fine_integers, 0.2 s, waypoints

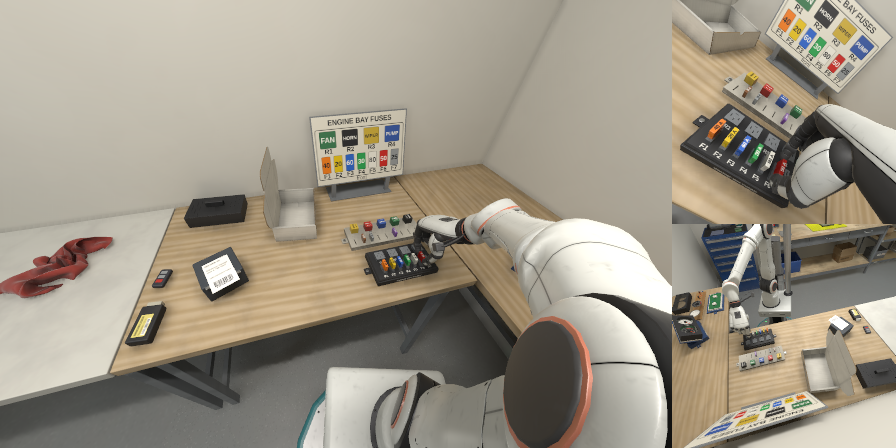R 476 -105 72, 0 0 -100, 96 27 0, 11, tips 21 47 176, 21 95 178, 9 64 89, -14 59 80, -31 59 72. Base. Camera 22 159 641, 72 2 -69, 3 -100 0
47565,-10466,7243,-19005,-24981,54,1121,2134,4702,17619,2097,9524,17768,950,6383,8927,-1395,5940,7971,-3088,5931,7200,0,0,0

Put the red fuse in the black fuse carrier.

47541,-10457,7820,-18997,-24967,48,1441,2136,4305,17618,2096,9831,17768,949,6337,9028,-1413,5940,8065,-3057,5880,7295,0,1,0
